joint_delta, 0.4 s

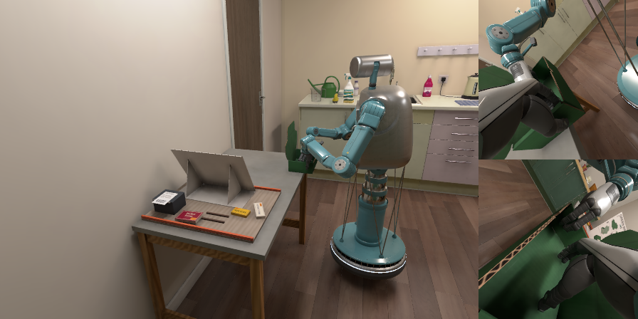R joints 31 17 -43 99 43 -65 -50, 461 -15 16, 31 1 -95, 4 100 2, 89, tips 12 -4 125, 20 101 125, 4 98 126. L joints 27 32 -35 114 58 -77 -44, 400 110 42, 11 2 -99, -7 100 2, 17, tips 15 -31 123, 21 -63 124, 4 -64 124. Torso joints 282. Base. Camera 131 1803 771, 37 -86 -37, -93 -37 -6

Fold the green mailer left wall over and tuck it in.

R499499498484500505493485t503507501i501494501m500498500 L499502502496505504494485t503478493i499513496m500505498 B500500500
